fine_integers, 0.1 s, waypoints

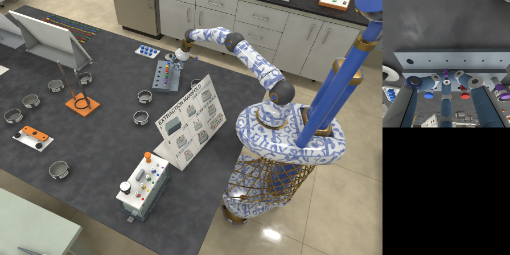R 599 -448 877, 34 -1 -94, 46 87 16, 6, tips 0 -10 145, 10 5 146, -10 6 146. Base. Camera 426 884 1924, 3 -63 -78, -100 -9 4
59938,-44796,87662,7036,27064,1126,560,0,-1033,14520,988,464,14646,-970,552,14551,0,0,0

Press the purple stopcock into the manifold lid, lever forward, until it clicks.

59871,-44592,92432,7039,27079,1146,411,0,367,13720,-1212,-636,13146,930,-448,13351,-20,1,-15
